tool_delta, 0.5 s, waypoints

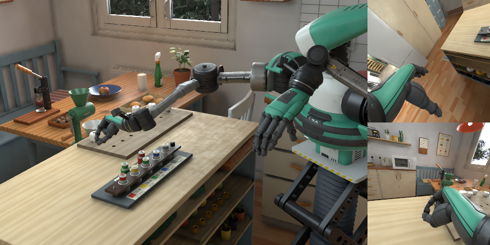R -317 633 1412, -65 76 -1, -42 -35 84, 5, tips 16 31 124, 16 59 125, 7 44 67, -10 41 60, -22 40 54. L 215 450 962, 0 100 0, 86 0 52, 96, tips 15 12 123, 21 -106 124, 4 -106 125, -13 -107 122, -28 -104 102. Base. Camera 747, -1 38 93, 100 2 0

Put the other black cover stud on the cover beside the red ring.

R526438479495493435495t500505499i501494498m500500500r500500500l500500500 L500500500 B500500500
